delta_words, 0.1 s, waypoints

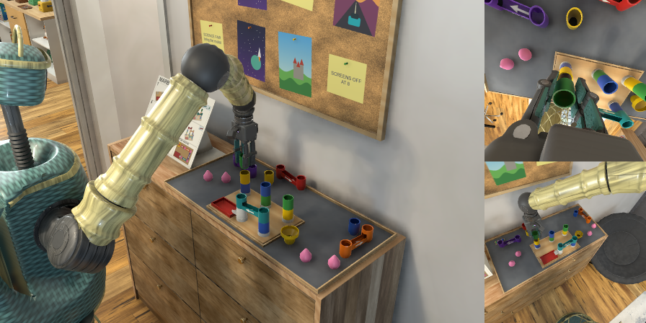R -13 859 1534, 0 100 0, 58 0 -81, 34. Base. Camera 1026, -1 49 87, 100 3 0

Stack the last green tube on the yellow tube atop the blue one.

R right 1 down 13 away 2 tipaway 0 close 10 B500500500
